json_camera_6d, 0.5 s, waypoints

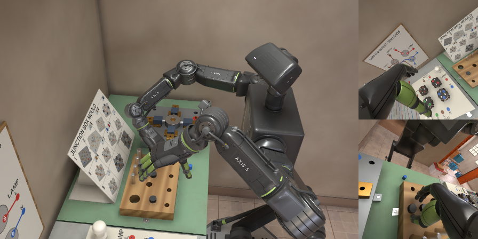R -99 147 1532, -3 78 63, 82 38 -43, 40, tips 15 19 125, 24 74 125, 7 75 125, -10 40 66, -21 39 60. L -34 142 934, -3 77 64, 99 8 -6, 96, tips 15 12 123, 21 -106 124, 4 -106 125, -13 -107 122, -28 -104 102. Base. Camera 1173, 3 -77 -63
{"right": {"position": [-0.099, 0.147, 1.532], "rotation": [0.572, -0.504, 0.647, 0.820, 0.380, -0.428], "gripper": 0.040, "thumb": [0.015, 0.019, 0.125], "index": [0.024, 0.074, 0.125], "middle": [0.007, 0.075, 0.125], "ring": [-0.010, 0.040, 0.066], "little": [-0.021, 0.039, 0.060]}, "left": {"position": [-0.034, 0.142, 0.934], "rotation": [0.096, -0.630, 0.770, 0.995, 0.083, -0.057], "gripper": 0.096, "thumb": [0.015, 0.012, 0.123], "index": [0.021, -0.106, 0.124], "middle": [0.004, -0.106, 0.125], "ring": [-0.013, -0.107, 0.122], "little": [-0.028, -0.104, 0.102]}, "base": [0.000, 0.000, 0.000]}

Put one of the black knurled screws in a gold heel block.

{"right": {"position": [-0.099, 0.162, 1.546], "rotation": [0.572, -0.504, 0.647, 0.820, 0.381, -0.428], "gripper": 0.040, "thumb": [0.015, 0.020, 0.124], "index": [0.024, 0.075, 0.125], "middle": [0.007, 0.075, 0.125], "ring": [-0.010, 0.040, 0.066], "little": [-0.021, 0.039, 0.060]}, "left": {"position": [-0.034, 0.142, 0.934], "rotation": [0.096, -0.630, 0.770, 0.995, 0.083, -0.057], "gripper": 0.096, "thumb": [0.015, 0.012, 0.123], "index": [0.021, -0.106, 0.124], "middle": [0.004, -0.106, 0.125], "ring": [-0.013, -0.107, 0.122], "little": [-0.028, -0.104, 0.102]}, "base": [0.000, 0.000, 0.000]}
